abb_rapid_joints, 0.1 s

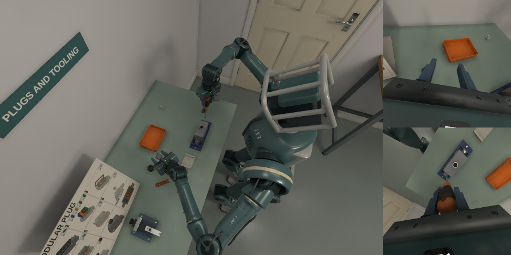R joints 105 36 -81 111 -72 102 -62, 379 -113 268, 0 -1 -100, 63 78 -1, 33. L joints 55 64 -68 117 -135 38 36, 535 196 122, 71 -41 -57, -49 -87 1, 50. Torso joints 382. Base. Camera 257 521 1096, 15 -48 -86, -94 -33 2
T_ROB_R: MoveAbsJ [105.3,35.6,-81.2,111.5,-71.6,102.3,-62.3], vmax, fine, tool0;
T_ROB_R: g_MoveTo 32.8;
T_ROB_L: MoveAbsJ [55.2,63.8,-67.6,116.9,-135.2,38.3,35.6], vmax, fine, tool0;
T_ROB_L: g_MoveTo 50.3;
Set_torso [382.3];
Set_base [0.0,0.0,0.0];

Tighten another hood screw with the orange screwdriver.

T_ROB_R: MoveAbsJ [105.6,31.6,-81.2,109.2,-71.1,101.8,-69.4], vmax, fine, tool0;
T_ROB_R: g_MoveTo 0.0;
T_ROB_L: MoveAbsJ [55.4,63.8,-67.6,116.9,-134.9,38.5,35.5], vmax, fine, tool0;
T_ROB_L: g_MoveTo 50.6;
Set_torso [381.1];
Set_base [0.0,0.2,0.0];
